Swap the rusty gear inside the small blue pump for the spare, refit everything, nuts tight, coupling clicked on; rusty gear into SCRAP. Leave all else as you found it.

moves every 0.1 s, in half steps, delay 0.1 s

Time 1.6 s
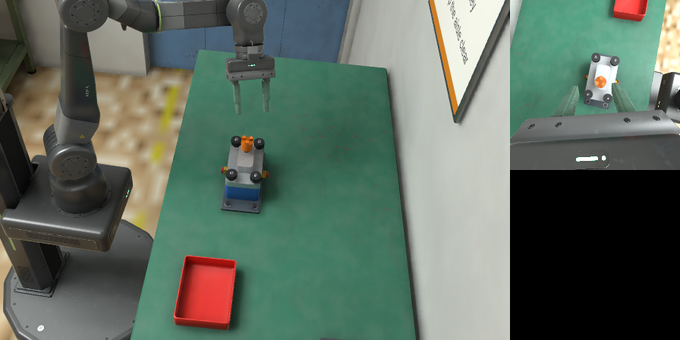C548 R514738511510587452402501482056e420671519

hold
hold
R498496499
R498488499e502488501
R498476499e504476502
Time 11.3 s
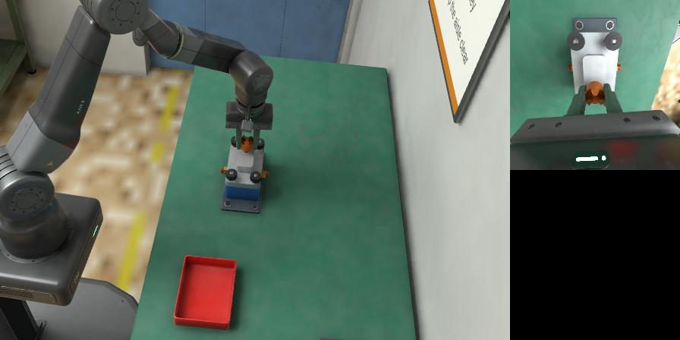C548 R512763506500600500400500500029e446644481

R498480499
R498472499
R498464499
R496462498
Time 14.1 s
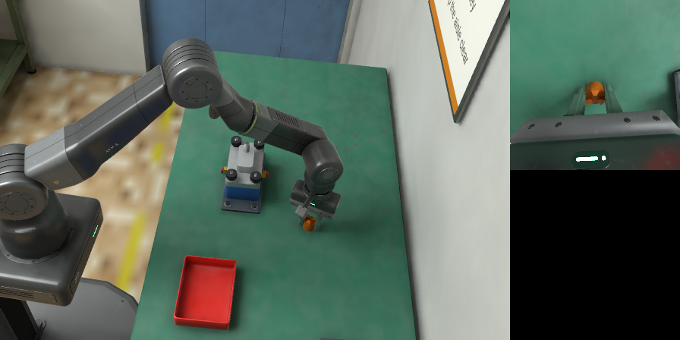C548 R552791467500600500408500540029e481672466

hold
R498494499
R498476499
R496454500
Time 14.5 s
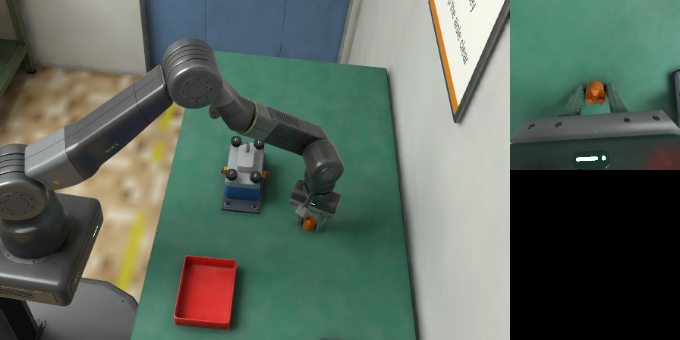C548 R552790467500600500408500540039e481673466

R490430502
R479414507500504500500
R449422518500512500500
R421438530500520500500
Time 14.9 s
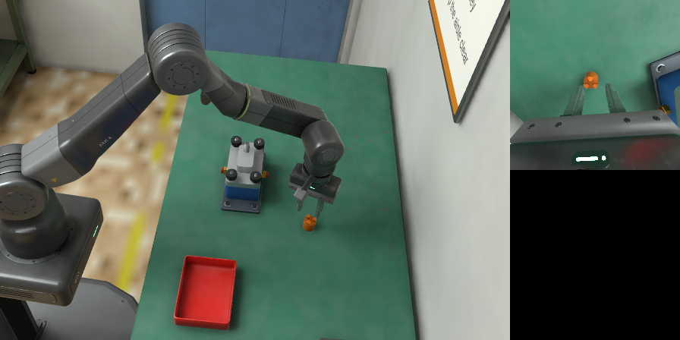C548 R549775468500600500409500542036e475664465

R404444538500522500500
R398448541500524500500
R393458541500526500500
R390468542500526500500
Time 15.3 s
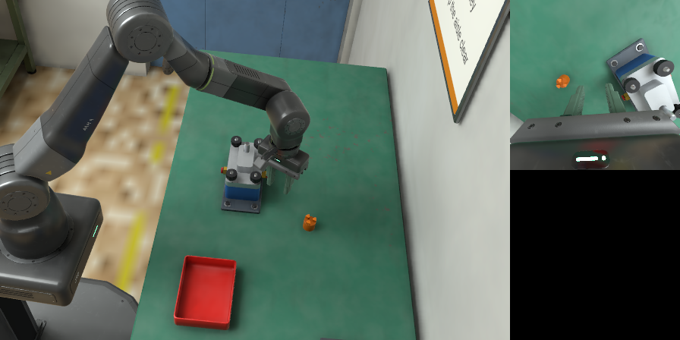C548 R528764477501600500418500558036e459648468

R396474540499524502500
R404480538501522503500
R427494527502518501500
R452510517500512500500
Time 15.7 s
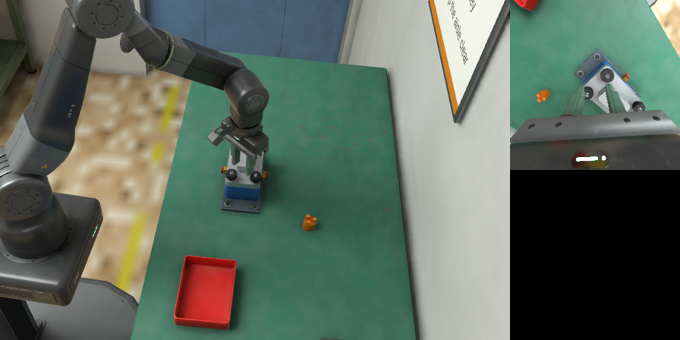C548 R507759486500600500430500571036e442638469

R476530508
R492542503
R498538499
R498526499
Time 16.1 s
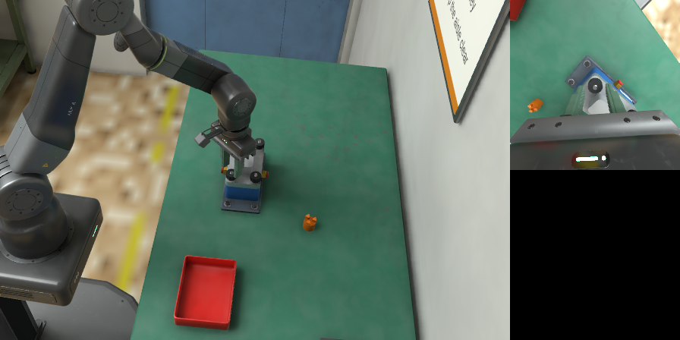C548 R503766488500600500432500574036e441638472

hold
R498502499
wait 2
R499498497500500500464
hold
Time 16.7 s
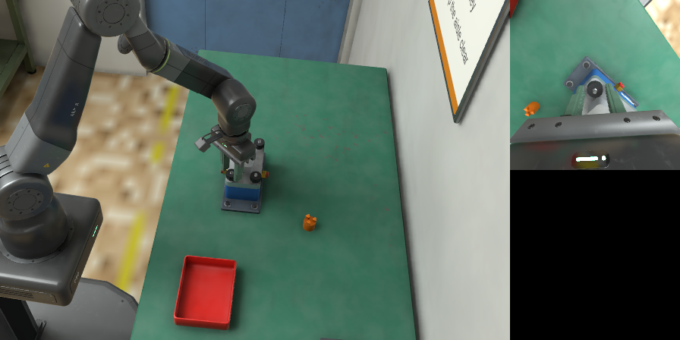C548 R503769488500600500432500574036e444640473

R498498499
R498498499501492498500
R498498499503454499500
R498498499500412500500
